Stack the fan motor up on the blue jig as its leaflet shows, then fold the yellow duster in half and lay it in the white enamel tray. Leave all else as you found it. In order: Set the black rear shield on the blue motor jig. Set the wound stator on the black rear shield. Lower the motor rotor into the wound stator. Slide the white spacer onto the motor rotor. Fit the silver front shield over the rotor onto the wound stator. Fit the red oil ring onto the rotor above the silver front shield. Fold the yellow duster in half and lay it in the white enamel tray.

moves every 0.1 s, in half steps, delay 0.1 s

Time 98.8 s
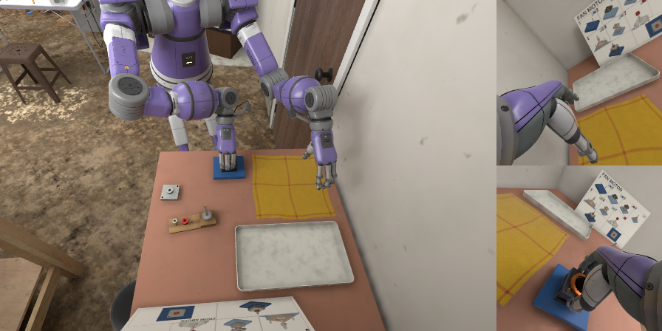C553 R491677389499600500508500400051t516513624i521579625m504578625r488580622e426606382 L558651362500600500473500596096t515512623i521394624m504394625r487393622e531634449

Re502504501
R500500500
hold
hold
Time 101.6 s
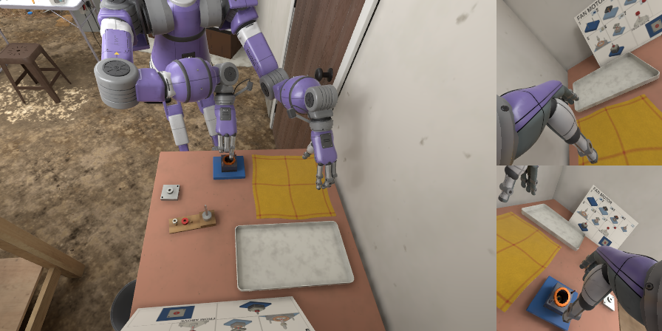C553 R491655389500600500507500400071t515492624i517603625m505552599r489552603e424593380 L558651362500600500473500596096t515512623i521394624m504394625r487393622e531634449

Ri499503499m501496487r501495478
Rm500499493r501499493
Rm500500495r500501495
hold
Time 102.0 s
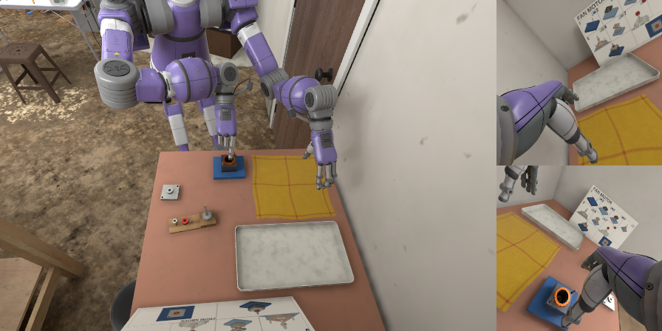C553 R491655389500600500508500400071t515488623i515605624m506544577r490539569e424593380 L558651362500600500473500596096t515512623i521394624m504394625r487393622e531634449

hold
hold
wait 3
R494498481500502500500t500509502i500497501
R487496457500504500500t500514502i500492502
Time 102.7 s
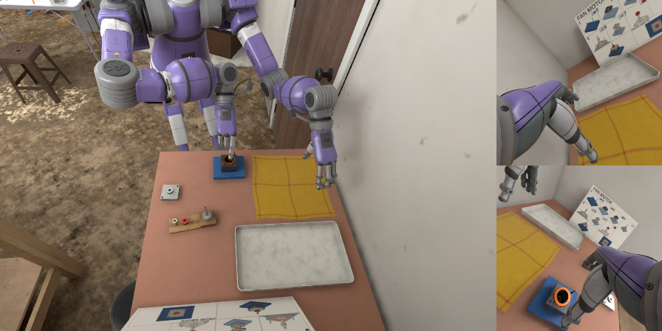C553 R491655389500600500508500400072t515488623i515606624m506544574r490540566e423593379 L558651362500600500473500596096t515512623i521394624m504394625r487393622e531634449

R479498432500508500500t501515500i500489502
R472502417500510500500t500512495i500488501
R468504406500512500500t500511488i500489494e452490493
R468508403500512500500t501511484i500490491e455490494
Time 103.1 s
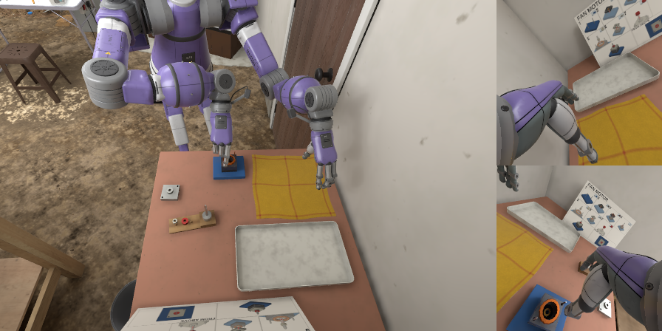C553 R487655375499600500502500400047t515506622i515592626m506544574r490540566e415592378 L558651362500600500473500596096t515512623i521394624m504394625r487393622e531634449

R467510401498512499500t501509487i500490484e461496497
R466516398498512499500t501511492i501490486e465504497
R468518399500512500500t501511497i501490491e473506499
R470522407500512500500t501507499i502490497e482510500
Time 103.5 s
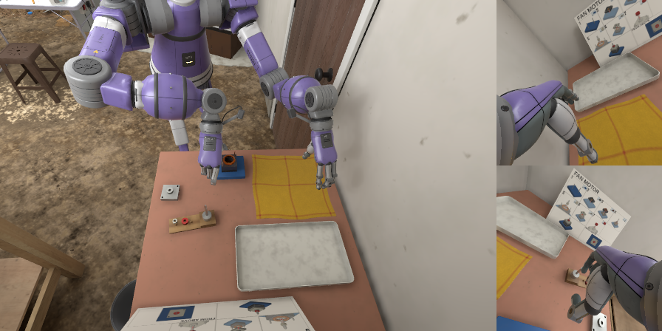C553 R480657354499600500493500400027t516519607i516577609m506544574r490540566e408592377 L558651362500600500473500596096t515512623i521394624m504394625r487393622e531634449

R473520415499512497500t500502500i500495500e488510501
R477526433498510499500t500499500i501495500
R484522453498506499500t500499500i500498500
R492522473500504500500t500501500
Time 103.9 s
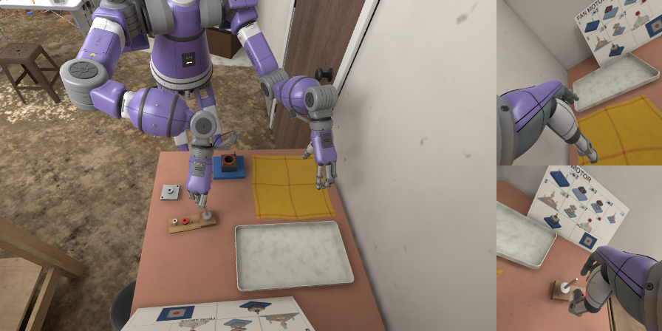C553 R475662338500600500485500401019t517523607i517570608m506544574r490540566e407595377 L558651362500600500473500596096t515512623i521394624m504394625r487393622e531634449

R498512487t500500499i500498500
Rt500504499i501495499m500500498r500500498
Rt500501500i500499500m500499500r501500500
R499500502i500501500
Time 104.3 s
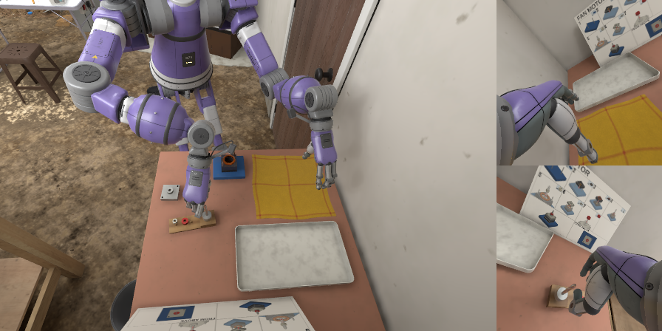C553 R474664335500600500484500401015t517525606i518566607m506544573r490540565e407596377 L558651362500600500473500596096t515512623i521394624m504394625r487393622e531634449

R499502502t500501501i500498501m500500501r500500501
R500514500t501504500i501495500
R502528501t501505500
R502536501498500499500t501505500i501495500
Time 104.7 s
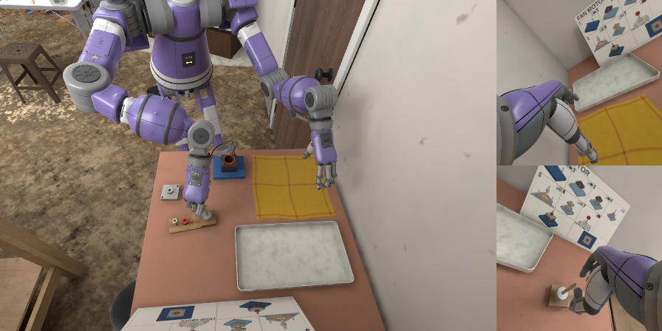C553 R474666335500600500484500401011t517527606i518564608m506543574r490540566e407597377 L558651362500600500473500596096t515512623i521394624m504394625r487393622e531634449

R500534500t500503500i500495500
R500526500t500502500i500495500
R500520500t500502500i500495500
Rt500503500i501495500
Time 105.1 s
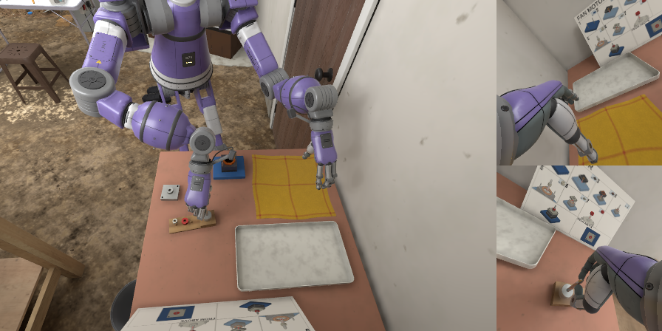C553 R474672335500600500484500401004t518532607i518558608m506543574r490540566e408601378 L558651362500600500473500596096t515512623i521394624m504394625r487393622e531634449

Rt500504500i501495500
R500500500t500504500i501495500
Rt500499499i500499499
Rt500502498i500497498m500500499r500500499
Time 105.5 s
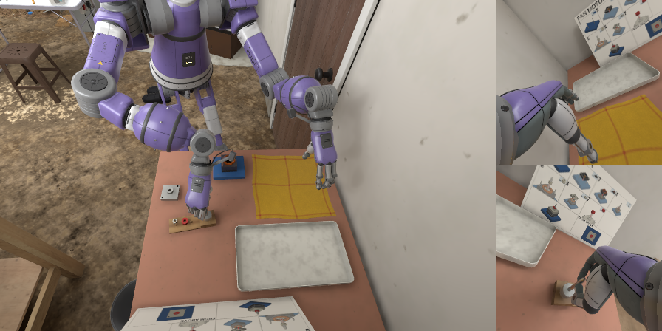C553 R474673335500600499484499401000t518534607i519554609m506544574r490540566e408601378 L558651362500600500473500596096t515512623i521394624m504394625r487393622e531634449

Rt501505497i501495496m500500497r500500497
Rt501507496i501494496
Rt501506497m500500497r500500497
Rt500507497i501493496m500500497r500500497
